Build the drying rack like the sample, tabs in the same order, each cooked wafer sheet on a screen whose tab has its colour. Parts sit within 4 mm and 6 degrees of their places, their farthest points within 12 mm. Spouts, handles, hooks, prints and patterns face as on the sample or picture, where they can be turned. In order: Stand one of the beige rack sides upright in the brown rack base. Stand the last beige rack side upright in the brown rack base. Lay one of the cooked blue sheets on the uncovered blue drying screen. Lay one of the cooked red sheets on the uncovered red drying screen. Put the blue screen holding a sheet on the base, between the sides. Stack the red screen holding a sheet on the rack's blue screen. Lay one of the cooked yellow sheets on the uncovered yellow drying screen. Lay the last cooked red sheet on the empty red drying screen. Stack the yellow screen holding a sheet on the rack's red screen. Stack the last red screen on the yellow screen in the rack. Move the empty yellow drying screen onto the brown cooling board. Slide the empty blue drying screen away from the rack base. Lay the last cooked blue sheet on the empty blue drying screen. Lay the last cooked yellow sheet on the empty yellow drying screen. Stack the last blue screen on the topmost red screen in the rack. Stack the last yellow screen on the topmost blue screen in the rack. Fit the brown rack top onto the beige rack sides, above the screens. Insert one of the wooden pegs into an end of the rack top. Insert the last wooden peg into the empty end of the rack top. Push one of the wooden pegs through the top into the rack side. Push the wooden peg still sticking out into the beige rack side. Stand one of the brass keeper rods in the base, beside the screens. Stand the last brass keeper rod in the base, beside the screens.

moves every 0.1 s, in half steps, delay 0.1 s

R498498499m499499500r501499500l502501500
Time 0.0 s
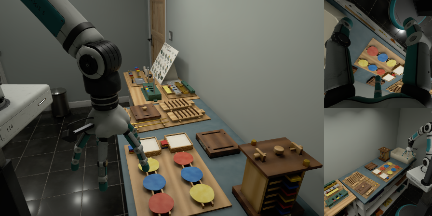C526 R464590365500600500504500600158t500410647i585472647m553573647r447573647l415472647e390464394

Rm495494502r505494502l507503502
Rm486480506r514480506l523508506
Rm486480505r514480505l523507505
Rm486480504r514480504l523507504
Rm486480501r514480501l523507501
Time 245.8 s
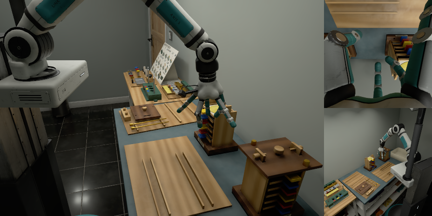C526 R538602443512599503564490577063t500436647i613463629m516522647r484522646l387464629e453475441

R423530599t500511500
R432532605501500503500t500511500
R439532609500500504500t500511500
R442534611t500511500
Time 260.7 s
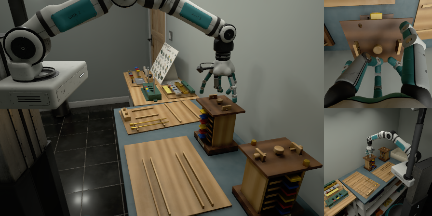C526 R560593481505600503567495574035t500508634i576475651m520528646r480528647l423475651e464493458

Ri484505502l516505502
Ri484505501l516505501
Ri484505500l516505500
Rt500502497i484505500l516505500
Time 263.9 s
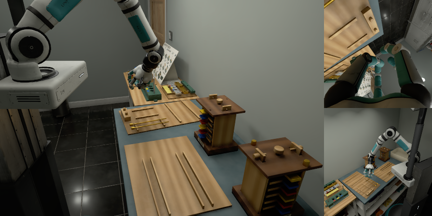C526 R462607541455578543467441573037t500511631i521493646m520528646r479528647l479493647e442476481

R438604549519478495500t500501498
R439602541519482495500
R446586529516486493500t500501498
R459564516511490494500
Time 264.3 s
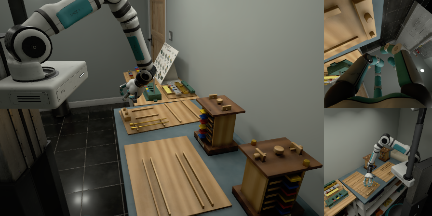C526 R446631554448572547452430554037t500511630i521493646m520528646r479528647l479493647e446494494

R475538510506494496500
R489516502503498499500
R496502499
hold
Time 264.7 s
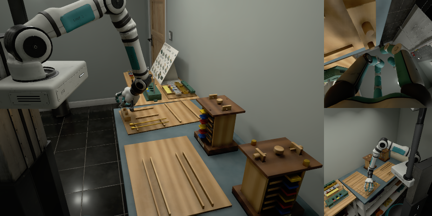C526 R440640557448571547448429548037t500511630i521493646m520528646r479528647l479493647e446501499

Rt500499501
hold
Rt500499501
R500498500t500499502
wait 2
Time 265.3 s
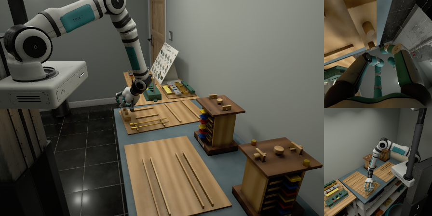C526 R440640557448571548448429548037t500510631i521493646m520528646r479528647l479493647e446502499

Rt500501498
hold
R496500499t500501497
R498514499
R497528501
R498530499
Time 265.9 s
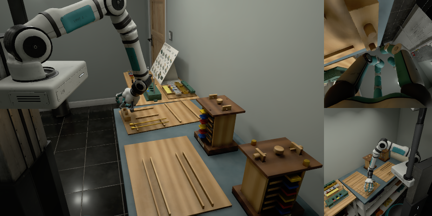C526 R440643557448571548448429548037t500511629i521493646m520528646r479528647l479493647e446503500

R498522499
R499510497
Rt500500501
hold
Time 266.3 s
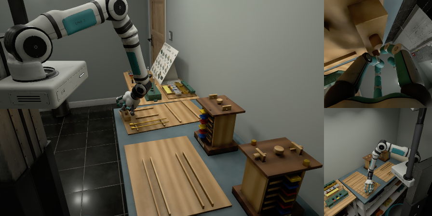C526 R440647557448571548448429548037t500511629i521493646m520528646r479528647l479493647e447507501

Rt500500501
Rt500499502i493503500l507502500
Ri487504494l513504494
Rt500499502i487505494l514504493
Ri486505492l514504492
Rt500501498i486504491l514503491
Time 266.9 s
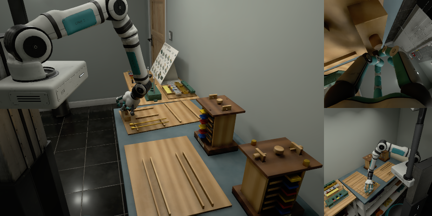C526 R440647557448571548448429548036t500510632i514496644m520528646r479528647l486496644e447507501

Ri486502491l514502491
hold
Rt500501499
hold
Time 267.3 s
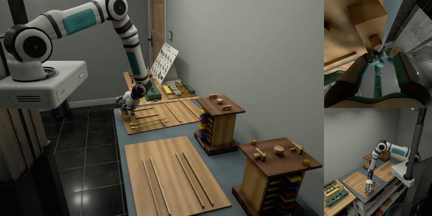C526 R440647557448571548448429548037t500511630i513498643m520528646r479528647l487498643e447507501

hold
R498486499
R498472499
R497462497
R499456497500498500500
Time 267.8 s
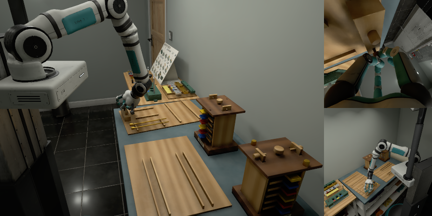C526 R440644557448571548448429548038t500512629i513498643m520528646r479528647l487498643e446505500

R508436501497496503500
R521414502492492505500
R542394492481486505500
R558384482471484504500
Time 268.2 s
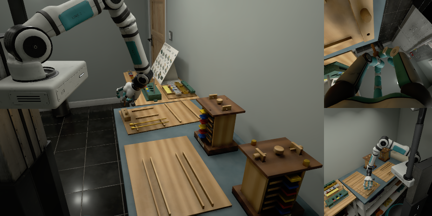C526 R442631557445571544448430548038t500512629i513498643m520528646r479528647l487498643e444495497

R571386465460486498500
R578394453454492491500
R584402444453498484500
R587410441452502479500
